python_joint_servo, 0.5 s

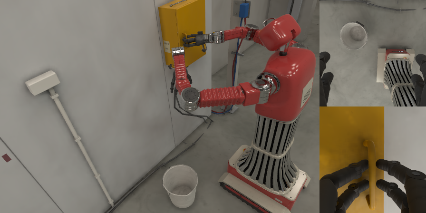R joints 106 15 -78 100 -155 72 164, 670 79 1194, 94 29 -17, -30 95 0, 8, tips 18 -11 147, 18 13 147, -18 13 147, -18 -13 147. L joints 98 53 -69 97 -86 112 -45, 524 314 1004, 0 0 -100, 0 -100 0, 126, tips 18 74 147, 18 -74 147, -18 -74 147, -18 74 147. Torso joints 338. Camera -312 1195 1805, 62 -50 -61, -70 -70 -14
right.servo_j([1.842, 0.267, -1.370, 1.739, -2.702, 1.254, 2.856])
right.gripper.move(0.008)
right.move_thumb(0.018, -0.011, 0.147)
right.move_index(0.018, 0.013, 0.147)
right.move_middle(-0.018, 0.013, 0.147)
right.move_ring(-0.018, -0.013, 0.147)
left.servo_j([1.708, 0.923, -1.198, 1.698, -1.509, 1.951, -0.782])
left.gripper.move(0.126)
left.move_thumb(0.018, 0.074, 0.147)
left.move_index(0.018, -0.074, 0.147)
left.move_middle(-0.018, -0.074, 0.147)
left.move_ring(-0.018, 0.074, 0.147)
torso.move(0.338)

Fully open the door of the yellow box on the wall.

right.servo_j([1.825, 0.361, -1.341, 1.863, -2.647, 1.168, 2.812])
right.gripper.move(0.000)
right.move_thumb(0.018, -0.003, 0.145)
right.move_index(0.018, 0.000, 0.144)
right.move_middle(-0.018, 0.000, 0.144)
right.move_ring(-0.018, 0.000, 0.144)
left.servo_j([1.707, 0.924, -1.199, 1.701, -1.508, 1.950, -0.780])
